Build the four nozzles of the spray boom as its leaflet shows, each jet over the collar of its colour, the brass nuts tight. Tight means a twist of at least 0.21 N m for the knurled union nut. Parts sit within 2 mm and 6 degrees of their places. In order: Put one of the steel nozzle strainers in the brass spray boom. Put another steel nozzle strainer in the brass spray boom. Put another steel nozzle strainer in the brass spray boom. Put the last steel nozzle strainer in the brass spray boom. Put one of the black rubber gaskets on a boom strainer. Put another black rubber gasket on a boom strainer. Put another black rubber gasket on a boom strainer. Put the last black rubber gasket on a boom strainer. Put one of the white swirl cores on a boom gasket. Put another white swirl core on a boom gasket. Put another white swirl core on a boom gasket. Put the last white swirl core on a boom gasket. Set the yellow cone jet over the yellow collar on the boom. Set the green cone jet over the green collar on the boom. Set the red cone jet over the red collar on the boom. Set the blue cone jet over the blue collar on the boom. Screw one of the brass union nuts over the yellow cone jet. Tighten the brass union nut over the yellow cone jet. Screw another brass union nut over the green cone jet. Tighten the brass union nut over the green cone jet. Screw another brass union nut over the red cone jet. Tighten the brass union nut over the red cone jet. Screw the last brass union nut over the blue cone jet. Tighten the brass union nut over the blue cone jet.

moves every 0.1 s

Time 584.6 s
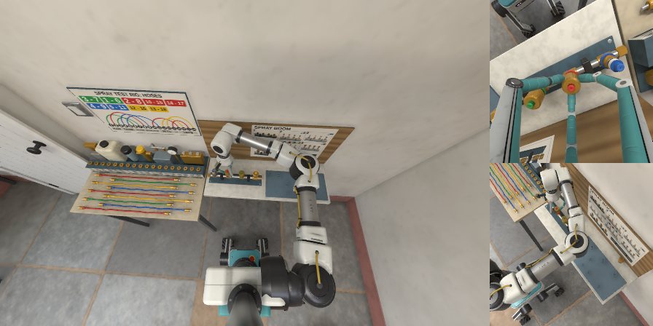C562 R478721353500600500458500591027t500480699i517509699m483510699e563652325

R499499499500571500500
R499499499500572500500
R499499499500572500500e500497500
R499499499500572500500
R499499499500572500500
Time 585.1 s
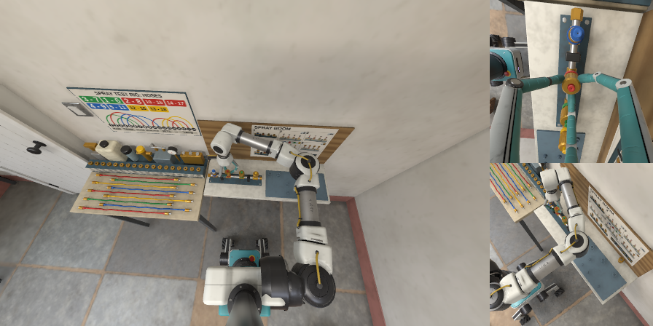C562 R478721353500600500548500588027t500480699i517509699m483510699e563652325

R499499499500572500500
R499499499500572500500
R499499499500572500500
R499499499500572500500i486494495m513490495
R499499499500572500500
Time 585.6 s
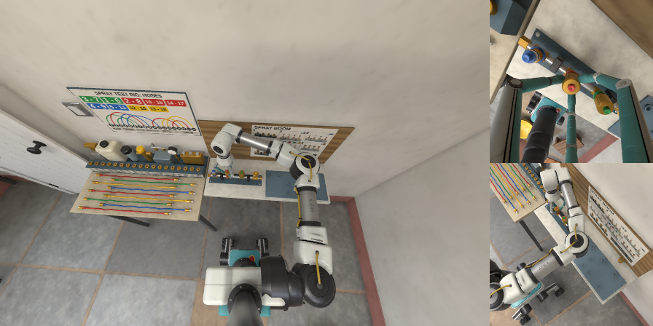C562 R478721353500600500600500493027t500480699i517510699m483510699e563651325

R499499499500572500500
R499499499500572500500
R499498499500572500500
R499498499500572500500
R499498499500572500500
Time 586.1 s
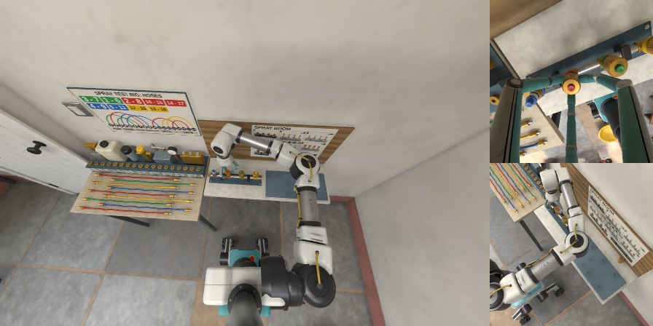C562 R478721353500600500545500411027t500480699i517510699m483510699e563651325

R499498499500572500500
R499498499500572500500
R499498499500572500500
R499498499499572500500
R499498499499572500500
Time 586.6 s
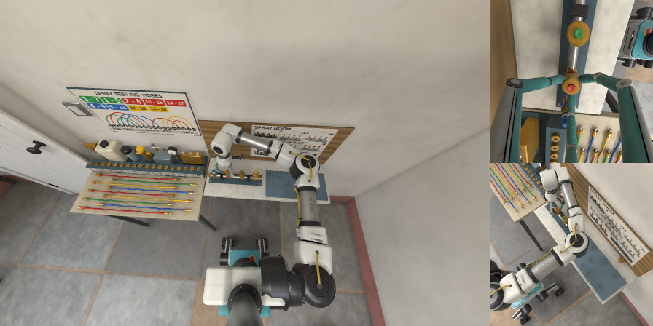C562 R478721353500600500446500416027t500480699i517510699m483510699e563651325

R499498499500572500500e499497500
R499498499500572500500
R499498499500572500500
R499498499500568500500
R499498499500549500500i487492495m513490495
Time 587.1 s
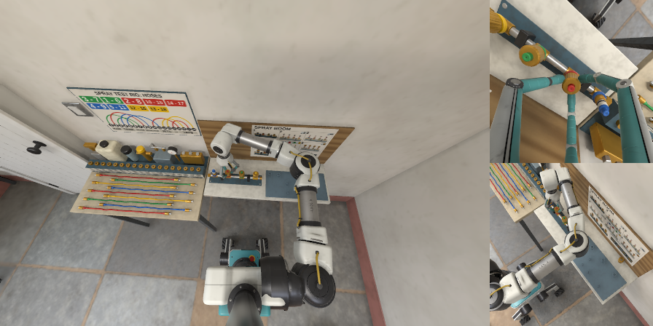C562 R478722353500600500400500501027t500480699i517510699m483510699e563651325

R499498499
R499498499500510500500
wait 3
Rt500505499i493496498m506495498
Rt500501500i500500501m500500501
Rt500499500i501500500m499500500
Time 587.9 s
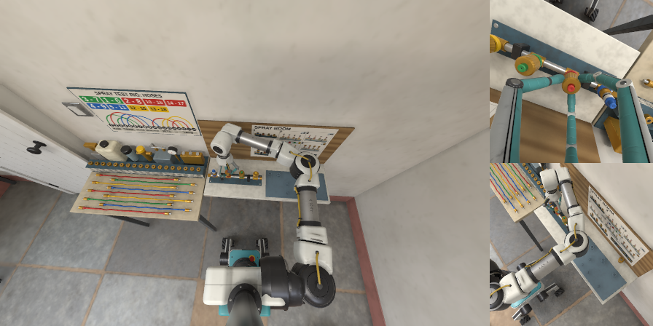C562 R478721353500600500401500516028t500479699i518510700m483510700e563650325

Rt500499500i501501500m499501500
Rt500498499i501501499m498501499
Rt500497499i502501499
Rt500497500i502501500m498501500
Ri502501500m497501500
R499500499500496500500
